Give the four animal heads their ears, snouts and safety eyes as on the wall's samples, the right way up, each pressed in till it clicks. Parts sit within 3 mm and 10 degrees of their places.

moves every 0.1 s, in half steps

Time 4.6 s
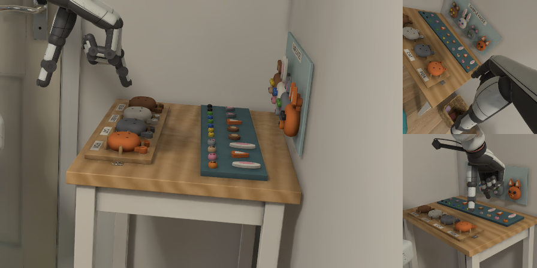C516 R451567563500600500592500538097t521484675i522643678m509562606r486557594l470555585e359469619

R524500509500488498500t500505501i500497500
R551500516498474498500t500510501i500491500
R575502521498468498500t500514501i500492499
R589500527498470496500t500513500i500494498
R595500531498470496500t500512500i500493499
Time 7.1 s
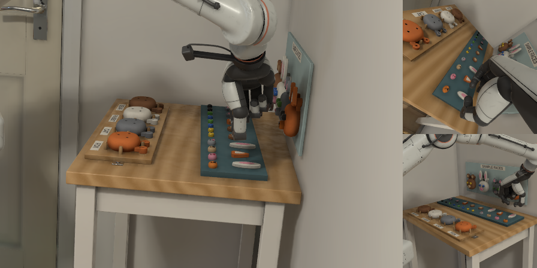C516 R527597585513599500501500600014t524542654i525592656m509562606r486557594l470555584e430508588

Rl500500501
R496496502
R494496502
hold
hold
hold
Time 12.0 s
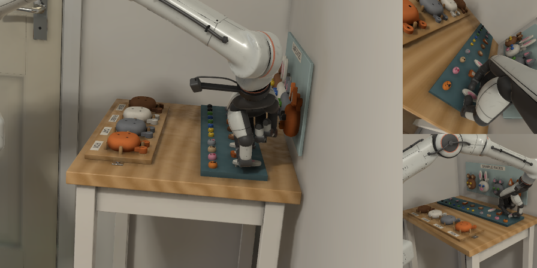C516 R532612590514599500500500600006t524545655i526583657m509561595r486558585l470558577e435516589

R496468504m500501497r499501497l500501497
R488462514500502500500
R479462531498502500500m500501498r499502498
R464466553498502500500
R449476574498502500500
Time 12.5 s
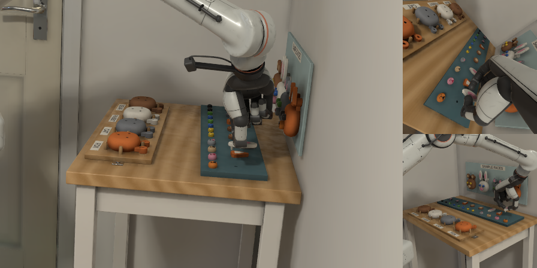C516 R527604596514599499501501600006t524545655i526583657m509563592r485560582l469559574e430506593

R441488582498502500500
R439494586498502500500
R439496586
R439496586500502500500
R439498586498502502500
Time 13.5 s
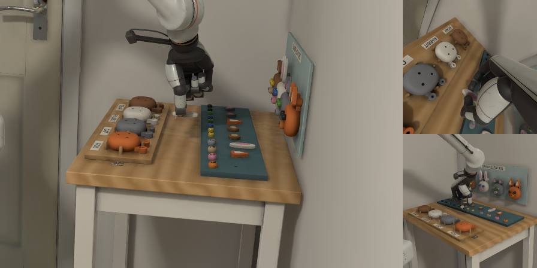C516 R495602643514599494505505600006t524545655i526583657m509563591r485560582l469559574e403479615

R443504580
R448508572500502500500
R462514551
R477518533500500502500
R488512514
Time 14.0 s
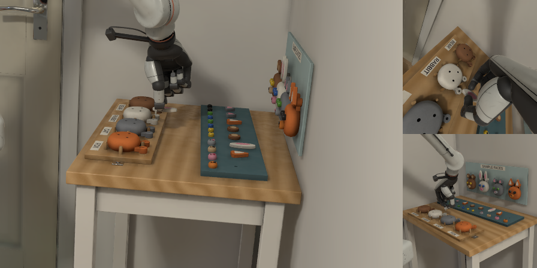C516 R483606660513599492507507599006t524545655i526583657m509563591r485560582l469559574e397476620

hold
hold
hold
hold
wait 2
R500500498
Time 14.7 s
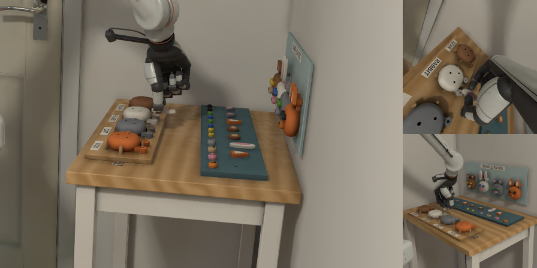C516 R483606660513599493507507600006t524545655i526583657m509563591r485560582l469559574e397476620

hold
hold
hold
R500504502502498500500
R500510502504494502500
R498512500
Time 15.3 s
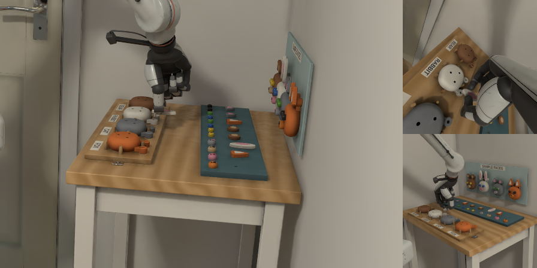C516 R483607661513599494505505600006t524545655i526583657m509563591r485560582l469559574e399477620

R498510500
R498508500
R498508498
R498504498
hold
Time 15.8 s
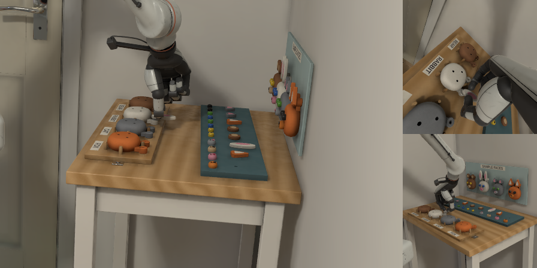C516 R483610661512599495504505600006t524545655i526583656m509563591r485560582l469559574e401478621

hold
Rt500502499i500498500
R500500500t501500500i500499500
Rt500499500i500501500
Rt500498500i500502500
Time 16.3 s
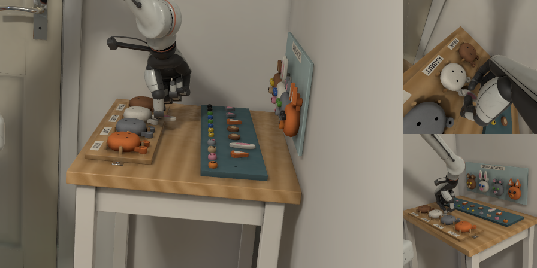C516 R483610661512599495504505600007t525545655i526583657m509563591r485560582l469559574e401478621

R498494498t500497500i500503500
R498490498502500504500t500495500i499507500m500499505r500499503l501498503
R500488498506500514500t500498500m500499508r500500505l501497504
R504488496509498522500m500500509r500499506l501497505
R504494496507498518500t500501500m500500508r500500505l501498504
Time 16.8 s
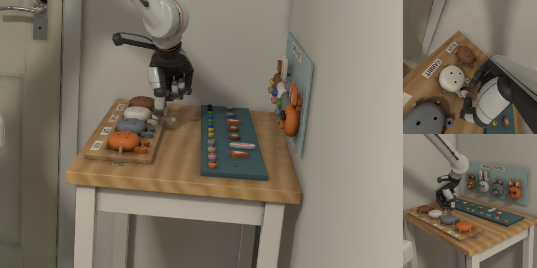C516 R483608661503600499503501600014t525541655i525590657m509562599r486559587l470556578e404480620

Rl500500502
R498498500t500501500r500500503l501500503
Rm500500502r500500503
Rt500503500i500497500r500498504l501500504
Rt500505500i501495500
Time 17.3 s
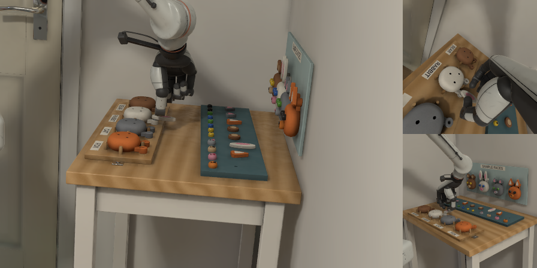C516 R483608661500600500503500600012t525542655i525590657m509561605r486558592l470555583e406481620

R496500498i501495500
R494500498t500503500i501494500
Rt500502500i500495500
R496498498t500503500i500495500
R494498498t500503500i500496500
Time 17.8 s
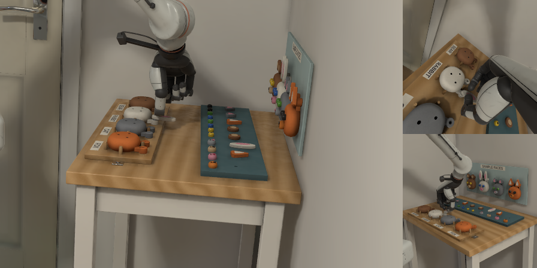C516 R482608661500600500503500600002t525548655i526582657m509562605r486557594l470555585e406481620

Rt500504500
R496500500t500504499
R494500500t500501499i500498499
Rt500506497i501493496m500500497r500501497l500501497
R496498498t499500500i500499499m499500500r500501500l500501500
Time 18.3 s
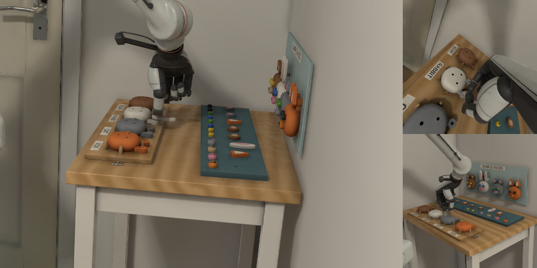C516 R481608661500600500503500600000t525553654i526577656m509561604r486557593l470555584e405480620

R496500498t501504498i501496498m500500498r500500498l500500499
R496506498t500500502i499503502m500501502r500499502l501500501
R498514500t500500501
R498522500
R498528498i499503502
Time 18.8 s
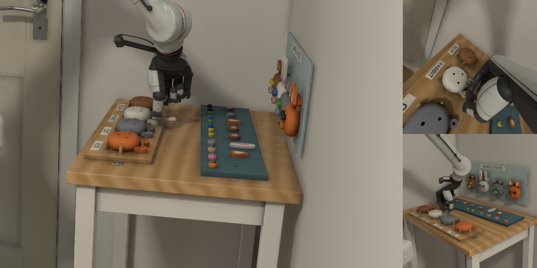C516 R481610661500600500503500600000t525555653i527576654m509562605r486557594l470556584e406481620

R498534498500498500500t499499502i499504503
R498538498t500501501i500501502r500501499
R498538500t500506499i500496500m500500496r500501496l500500497
Rt501513496i502489497r500500496l500500496
Rt502521491i503483492m500500495r500500496
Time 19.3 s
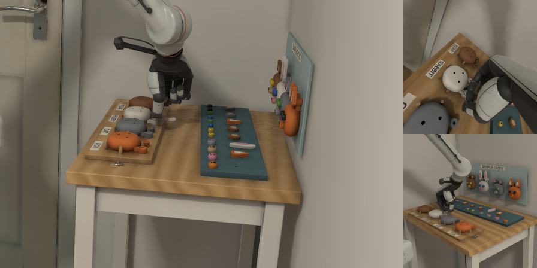C516 R481611661500600500503500600000t525557650i528573651m509562602r486557591l470556582e407481620

R496534498t503520492i503484493m500500495r500500496l501501496
R496530498t502519493i502485494m500500497l501501498
R496508498t501511497i501493498m500499500r500500499l501500500
R496486498t500495502i498508503m500499504r500500503l500500502
R500468494502496498500t499483505i497519504m499500507r500500506l500499502
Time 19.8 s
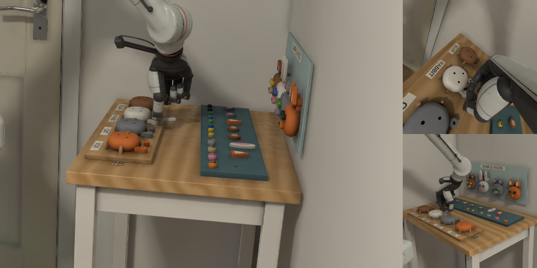C516 R481610660500600499502501600000t525557651i527575653m509561600r486557588l470556579e406481620

R511456484502494496500t499482505i497518504m499499505r500501505l500499502
R531464461500492496500t499489502m500500503r500500503l500500502
R550480440500492498500l500500503
R563490422500492498500m500501501
R565496418500492498500l501500502
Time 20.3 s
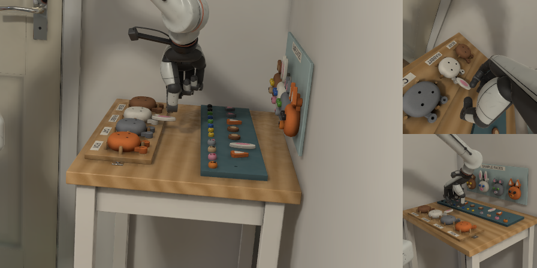C516 R491602648503600501495500600015t524541655i524593657m509561605r486557593l469556583e409483615

R567498416500492496500
R569500418500492496500
R569500416500492496500
R567500418498492496500
R567500418498492496500
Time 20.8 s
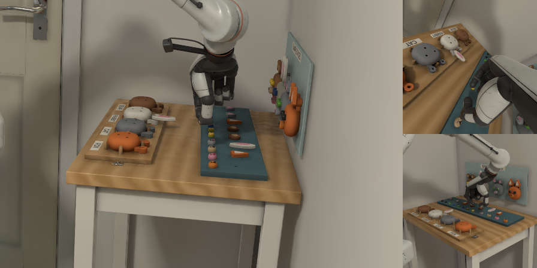C516 R511602625506600502487499599015t524541655i524593657m509562605r486557594l470556584e423495606

R567504418498492496500
R563512422498492496500
R556518432500492496500
R538528453500492494500
R521532475498492494500
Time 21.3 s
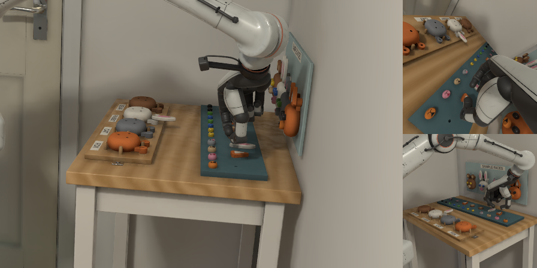C516 R527606606509600503479498598015t524541655i524593657m509562605r486557594l470556584e436514596

R508518492
hold
hold
R498498502
hold
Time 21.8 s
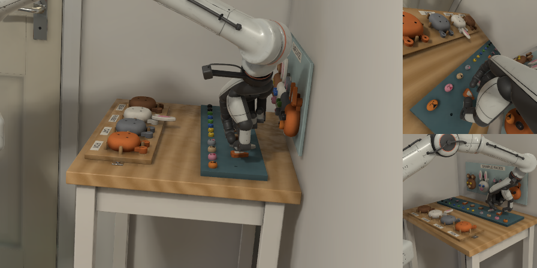C516 R528609605510599502477500597015t524541655i524593657m509562605r486557594l470556584e438516596

hold
hold
R498498502
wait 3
R498502508500492500500
R498508514500484500500
R498514514500486500500
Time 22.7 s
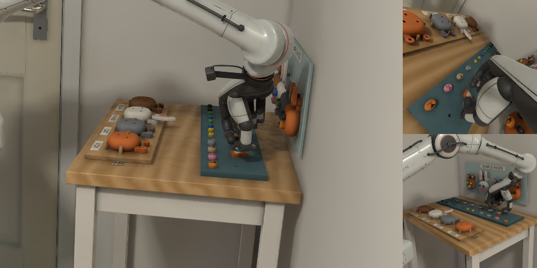C516 R528610606510599503472500596015t524541655i524593657m509562605r486557594l470556584e439518597

R498516508500492500500
R498514504
R498514502
R498508500
hold
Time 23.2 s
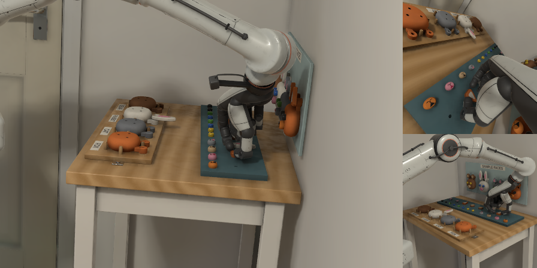C516 R528614608510599503468500595015t524541655i524593657m509562605r486557594l470556584e440521597

hold
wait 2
Rt500503500i500497500
Rt501505500i501495500
Ri501494500
Rt500503500i500494500
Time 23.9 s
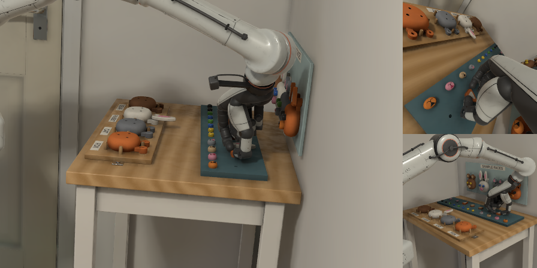C516 R528614608510599504468500595010t524544655i525589657m509562605r486557594l470556584e440521597

Rt500498499i500499499
Rt500501498i500497497m500500497r500501498l500500498
Rm500499495r500500496l500500496
Rt501504499i501496499r500500496
R498494500t500503500i500497500m500500495r499500496l501501496
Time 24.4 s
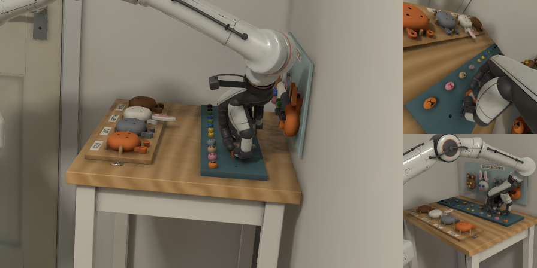C516 R528614608510599504468500595009t524543654i525587656m509561601r486557590l470556581e440521597

R498488500t500502500i500498500m500500495r499500496l501501497
R498482500m500501496r500501497l500501497
R498476502r500502498
R496470500t500503499i500497499m500501500
R482464499498502500500
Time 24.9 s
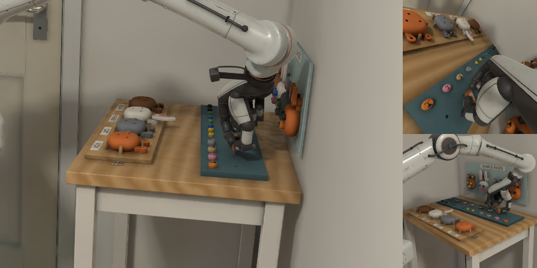C516 R528609608510599503468500595009t524544655i525587657m509562596r486559586l469557577e439519598

R464460497498504500500
R438466494498506500500
R416478491498506500500
R404486489498506500500
R398492488496504500500
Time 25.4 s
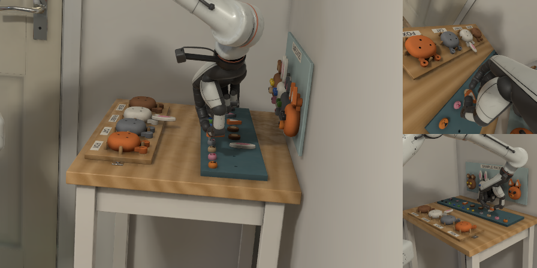C516 R510602605512599501473503596009t524544655i525587657m509562596r486559585l469557577e425498599

R396498488496504500500l501500501
R394500488498506502500t501504499i501496499m500500499l501500500
R402502487498506502500i501496498m500500498r500500499l501500499
R410508489498504502500i501495498m500501497r500501497l500501498
R430514492498504502500t500505498l500501498
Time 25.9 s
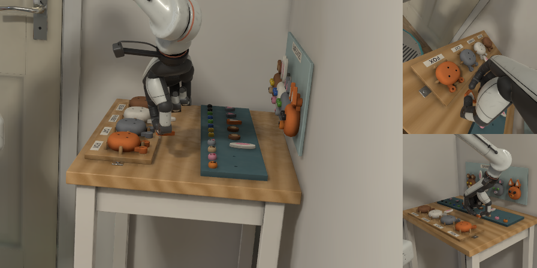C516 R484603602513599497478506597010t524544655i525587657m509563594r486559584l470558576e405482600

R456520494498504502500m500501498r499501497l500501498
R480514497498504502500
R492504500t501504498i501496498
hold
Rt500503499i500497499m500499502r500500502l501499502
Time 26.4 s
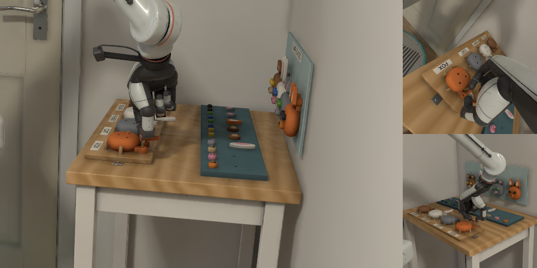C516 R477606601512599496481507598010t525544655i525587657m509564592r485560582l469559574e402480601

R500500500500498502500m500499503
R500500498504490504500m500499503r500499503l501499502
R498500496510482506500l501499502
R498504498508486506500
R500508500
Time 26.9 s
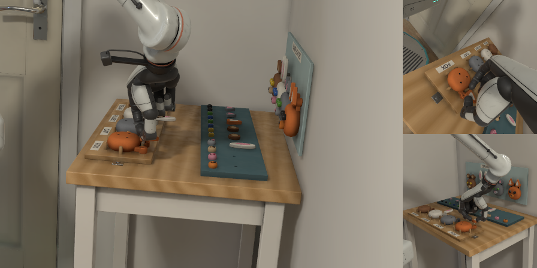C516 R477607601509600501472501596009t524544655i525587657m509562595r486559585l470557577e406483599

R498508502
R498508500
R498508500
R500508500
hold
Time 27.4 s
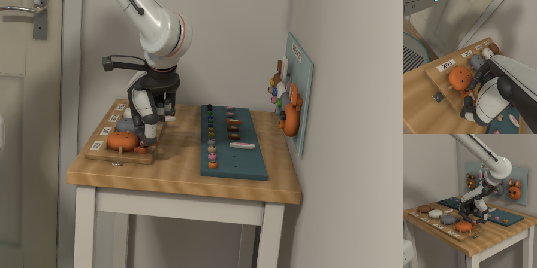C516 R477609601508600501472501596009t524544655i525587657m509562596r486559585l470557578e408484598

hold
R496502500
Rt501504499
Rt501503499
R496500500500498502500t500501500i500499500
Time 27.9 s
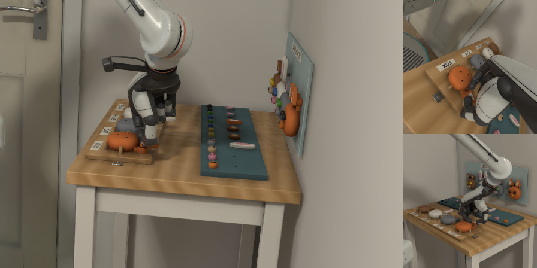C516 R478609601508600502472501596009t524544655i525586657m509562596r486559585l470557578e408484598

R498500500t500499500i500501500
R498500500498500502500t500498500
Rt500497500i500502500
R496498500t500497500i500503500
R496494500500500500500t499496500i499507500m500500501r500500501l500500501
